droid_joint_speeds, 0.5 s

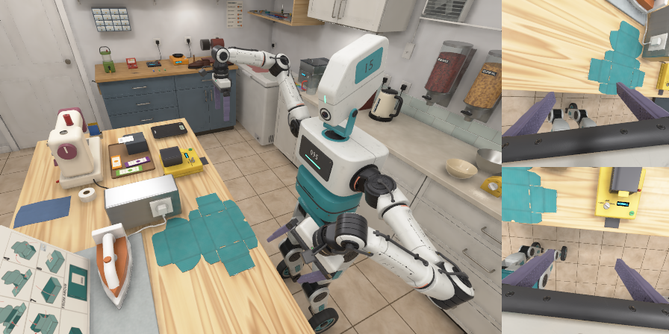R joints -3 134 14 85 134 -100 6, 374 -443 350, 0 0 -100, 0 -100 0, 128. L joints 67 76 -37 111 111 -94 61, 418 300 232, 22 -45 -87, 34 -80 50, 128. Torso joints 398. Base. Camera 704 656 874, -33 -73 -59, -92 38 4

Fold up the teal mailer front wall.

[0.00, 0.00, 0.00, 0.00, 0.00, 0.00, 0.00, 0.00, 0.59, -0.43, -0.67, 0.14, -0.21, 0.03, 0.10, 0.00, 0.000, 0.000, 0.000, 0.000]
